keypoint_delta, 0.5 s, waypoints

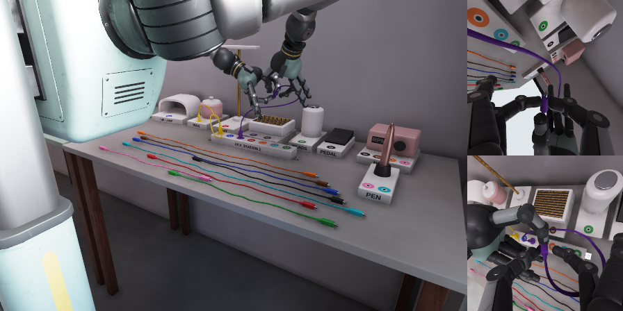R 138 184 972, -16 83 54, 92 32 -23, 23, tips 0 -22 145, 23 103 129, 0 19 147, -23 102 129. L 138 203 986, 75 47 -47, 67 -57 49, 8, tips 0 13 129, 23 -82 143, 0 -12 130, -23 -90 139. Base. Camera 1180, 0 39 92, 100 1 0

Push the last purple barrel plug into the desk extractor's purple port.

R499503501521507494478492505t500509500i500500500m500491500r500499500 L500500500495504496505496504t500498499i500500500m500504498r500499499 B500500500
